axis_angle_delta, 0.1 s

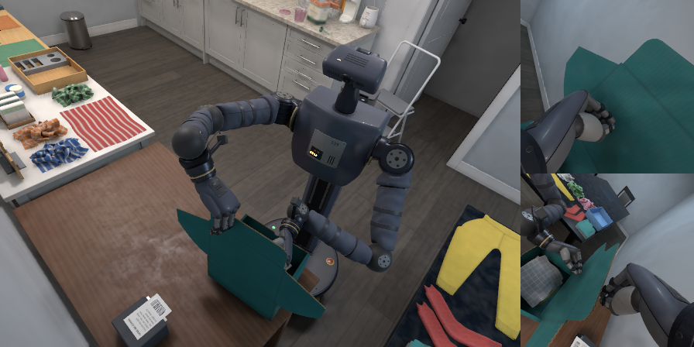R 630 -71 414, 14 0 -99, 1 100 0, 0, tips 15 41 124, 22 51 126, 4 49 125, -13 51 121, -28 53 109. L 581 29 251, 86 -50 -14, -50 -86 0, 0, tips 15 -41 124, 21 -51 126, 4 -50 125, -12 -51 121, -28 -53 109. Base. Camera 993 201 1057, -63 -32 -71, -55 83 11

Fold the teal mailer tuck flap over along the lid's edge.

right position: 0.0 0.1 -0.3; rotation: 0.84 0.54 0.08 0.1; thumb: 0.0 0.3 -0.1; index: 0.0 -0.3 -0.1; middle: 0.0 0.0 0.0; ring: 0.0 0.0 0.0; little: 0.0 0.0 0.0
left position: 0.1 0.0 -0.1; thumb: 0.1 -0.3 -0.1; index: 0.0 0.3 -0.1; middle: 0.0 0.0 0.0; ring: 0.0 0.0 0.0; little: 0.0 0.1 0.0
base: 0.0 0.0 0.0
